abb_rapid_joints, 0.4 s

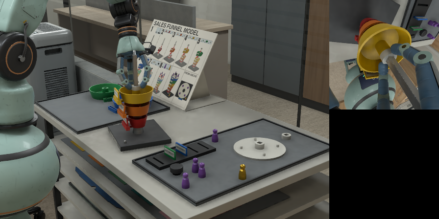R joints -22 22 113 -28 59 153, 368 54 952, -14 -44 -89, -34 -82 46, 87, tips 0 -111 126, 20 9 149, -19 9 148. Torso joints 275. Base. Camera -327 -1188 1389, 51 79 -34, 83 -55 -3
MoveAbsJ [-21.5,22.4,112.8,-28.1,59.0,152.8], vmax, fine, tool0;
g_MoveTo 86.8;
Set_thumb [0.0,-110.9,126.4];
Set_index [20.1,9.1,148.8];
Set_middle [-19.3,9.1,148.1];
Set_torso [275.1];
Set_base [0.0,0.0,0.0];

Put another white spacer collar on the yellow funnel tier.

MoveAbsJ [-21.5,22.4,112.9,-28.1,58.8,152.8], vmax, fine, tool0;
g_MoveTo 86.3;
Set_thumb [0.0,-112.2,126.3];
Set_index [25.1,12.1,148.8];
Set_middle [-23.3,12.1,147.1];
Set_base [0.1,0.1,0.0];
